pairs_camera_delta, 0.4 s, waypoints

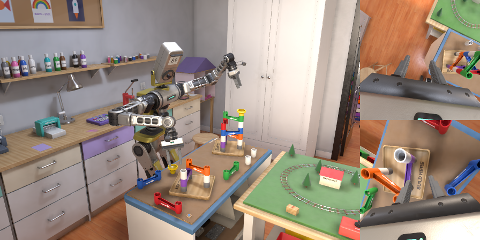R -24 216 1414, 15 99 2, -99 15 -6, 44. L 423 -248 2012, 39 90 22, -40 37 -84, 50. Base. Camera 780, -2 -95 -31

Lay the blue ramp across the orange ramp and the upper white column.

R: position x=-81 y=+29 z=+18 rotation rx=+6.9 ry=+32.7 rz=+11.6 | L: position x=+0 y=+0 z=+0 | base forward=+0 left=+0 turn_left=+0.0
